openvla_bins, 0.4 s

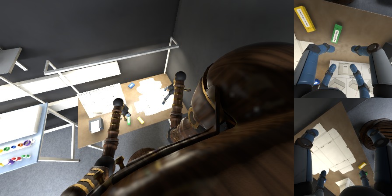R 243 -4 1018, 0 53 85, -83 47 -29, 195, tips 0 -110 179, 109 0 179, 0 109 179, -109 0 179. L -245 161 1075, -9 43 90, -29 85 -44, 78, tips 0 49 179, 49 0 179, 0 -48 179, -49 0 179. Base. Head -34 58. Camera 1122, 0 -53 -85

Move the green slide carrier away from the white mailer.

128 128 128 128 128 128 255 128 128 128 128 128 128 128 128 128 128 128 128 150 153 139 127 152 161 102 128 128 128 128 128 128 128 128 128 128 128 128 128 128 128 128 128
